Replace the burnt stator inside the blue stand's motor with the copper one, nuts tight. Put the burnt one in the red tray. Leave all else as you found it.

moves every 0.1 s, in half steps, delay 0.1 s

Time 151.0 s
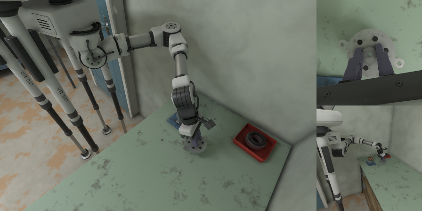C547 R542635326535591480449501414024e515570426

R494408566499484502500
R493416579499482502500
R490428592500480500500
R490438599500482500500
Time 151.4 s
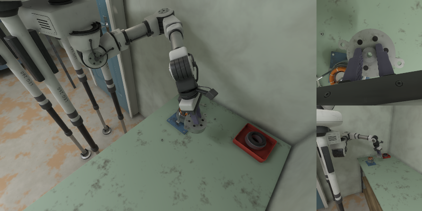C547 R540616341537591484461500408024e508559438

R490454603500484500500
R490472608500484500500
R491498590500488500500
R494526554500494500500
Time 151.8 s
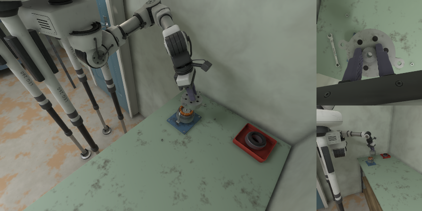C547 R537608366540591488473500404024e492555460

R498542522
R500540507
R499526502
R500510500
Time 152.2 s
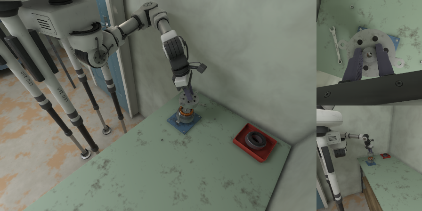C547 R537615369540591489474500404024e490559462

hold
hold
hold
R498500499500498500500
R498502499502498501500
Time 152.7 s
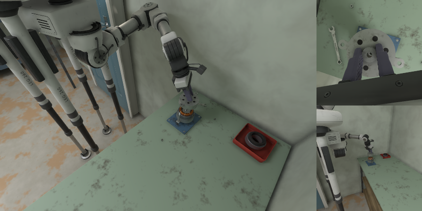C547 R537616369540591489474500403024e490559462

R500506500
R500508500
R500510500
R500510500
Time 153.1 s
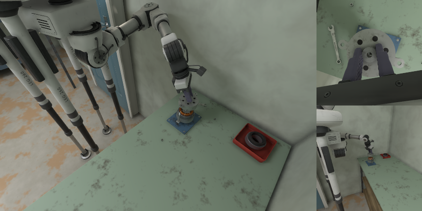C547 R537617369539591490475500403024e491559461

R500510500
R500510500
R500510500
R500510500
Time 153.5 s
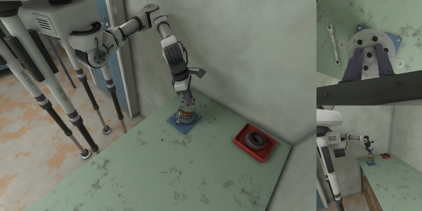C547 R537620369539591490475500403024e491560461

R500510500
R500510500
R498510499
R498510499
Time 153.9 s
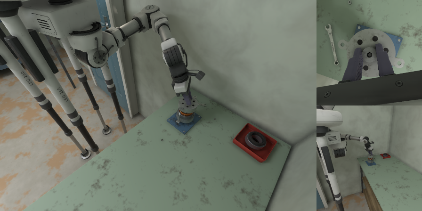C547 R537622368539591490475500403024e492562461

R500510500
R502510501
R500510500
R500510500
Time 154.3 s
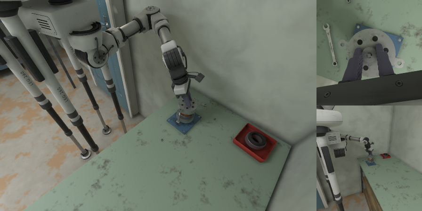C547 R537624368539591490475500403024e492563461

R500510500
R500510500
R500510500
R499510502
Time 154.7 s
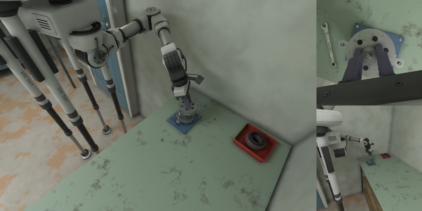C547 R537627368539591490475500403024e492564461

R499512502
R500512500
R500510500
R500508500
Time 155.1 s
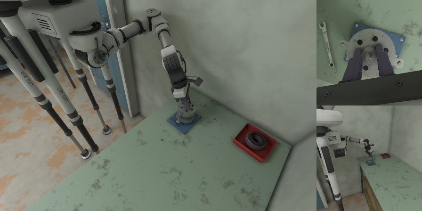C547 R537629368539591490475500403024e493565461

R500510500
R500510500
R500510500
R500512500
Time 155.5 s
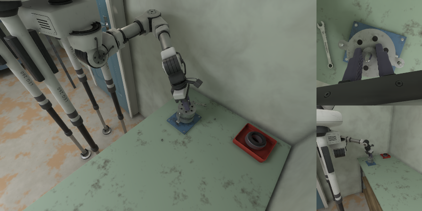C547 R537631368540591490475501403024e493566461

R500500500
hold
hold
hold
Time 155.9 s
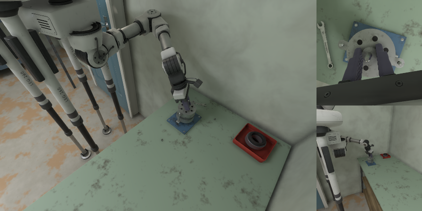C547 R537631368540591490475500403024e493566461

hold
hold
R500500500500500500522
hold
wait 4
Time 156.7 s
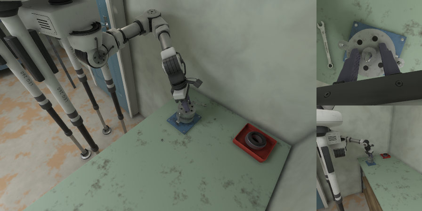C547 R537631368540591490475500403042e493567461

R500496500
R500484500
R498466499499498502500
R494440494499494506500
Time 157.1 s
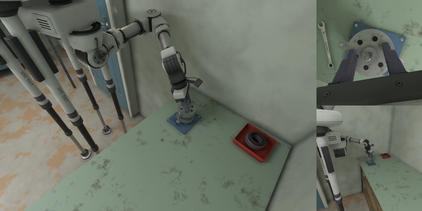C547 R537628368539591490475500403046e492565461

R484428484498490508500
R463446460496484511500
R442478440494478518500
R434518431494472522500
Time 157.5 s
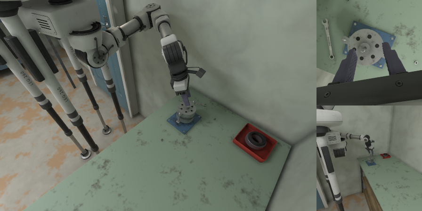C547 R532617364535593491482497402046e495559458

R432548430496470523500
R435564434497470524500
R440572441497468524500
R443580448499468525500
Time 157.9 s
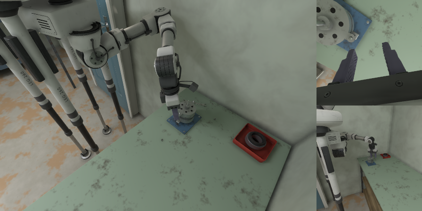C547 R518625349520598494505493400046e506561443

R449586453502472524500
R461586463504478521500
R472578477505484515500
R484556488504492509500
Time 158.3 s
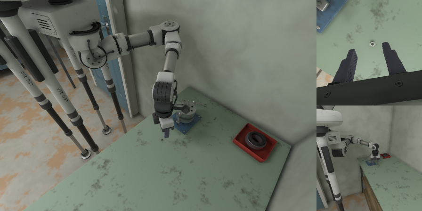C547 R507643339504600498527497404046e514572429

R495534497
R500514500
hold
hold
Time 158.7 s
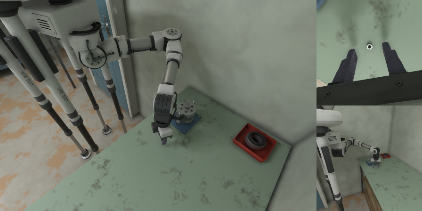C547 R505651338500600500530500405046e516576426

R500500500500498500475
R500502500
R502504501500498500500
R502506501
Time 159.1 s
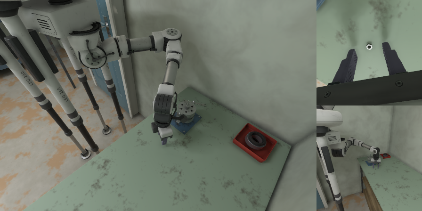C547 R505652338500600500531500405044e516577425

R502508501498498499500
R500508500
R500508500
R500510500
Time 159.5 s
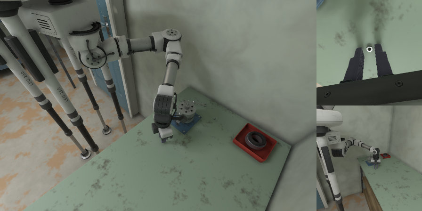C547 R506654338500600500532499405021e516578426

R500510500
R500510500
R500510500
R500510500
